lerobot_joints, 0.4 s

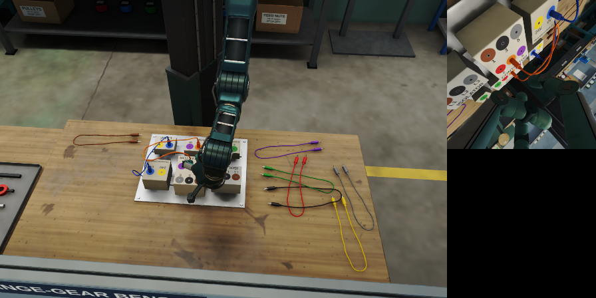R joints 63 29 71 -7 -110 139, 165 -349 997, -72 33 -62, -57 23 79, 29, tips 0 30 107, 17 10 152, -17 10 152. Torso joints 833. Base. Camera 621 -827 1866, -38 51 -77, 80 60 0
{"j1.pos": 62.7, "j2.pos": 28.6, "j3.pos": 71.2, "j4.pos": -7.1, "j5.pos": -109.7, "j6.pos": 139.1, "grip.pos": 20, "thumb_x.pos": 0.0, "thumb_y.pos": 29.6, "thumb_z.pos": 106.7, "index_x.pos": 17.3, "index_y.pos": 10.0, "index_z.pos": 151.9, "middle_x.pos": -16.8, "middle_y.pos": 9.7, "middle_z.pos": 152.1, "t1.pos": 833.2, "forward.pos": 0.0, "left.pos": 0.0, "turn_left.pos": 0.0}

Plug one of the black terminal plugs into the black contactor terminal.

{"j1.pos": 50.8, "j2.pos": 17.8, "j3.pos": 89.2, "j4.pos": -7.8, "j5.pos": -111.5, "j6.pos": 114.6, "grip.pos": 20, "thumb_x.pos": 0.0, "thumb_y.pos": 29.4, "thumb_z.pos": 106.8, "index_x.pos": 17.3, "index_y.pos": 9.7, "index_z.pos": 151.9, "middle_x.pos": -16.7, "middle_y.pos": 9.8, "middle_z.pos": 152.1, "t1.pos": 833.2, "forward.pos": -0.1, "left.pos": 0.0, "turn_left.pos": 0.0}
